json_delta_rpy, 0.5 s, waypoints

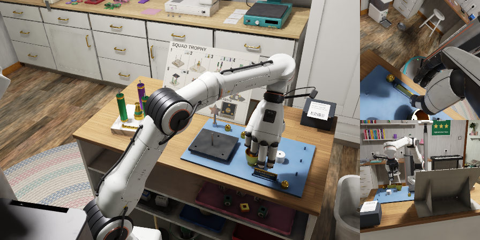R 400 -437 886, 7 1 -100, -98 21 -7, 30, tips 21 41 177, 33 92 178, 9 92 178, -14 57 94, -30 55 84. Base. Camera -438 -347 1650, 78 19 -59, 20 -98 -5

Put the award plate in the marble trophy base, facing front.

{"arm": {"position": {"x": -2.2, "y": -1.6, "z": -31.7}, "rotation": {"roll": -1.2, "pitch": 4.1, "yaw": -3.6}, "thumb": {"thumb_x": 0.1, "thumb_y": 2.0, "thumb_z": 0.0}, "index": {"index_x": 0.0, "index_y": -0.9, "index_z": 0.0}, "middle": {"middle_x": 0.1, "middle_y": -0.6, "middle_z": -0.2}, "ring": {"ring_x": -0.1, "ring_y": 0.0, "ring_z": 0.0}, "little": {"little_x": 0.3, "little_y": 0.0, "little_z": 0.1}}, "base": {"forward": -0.2, "left": 0.0, "turn_left": 0.0}}
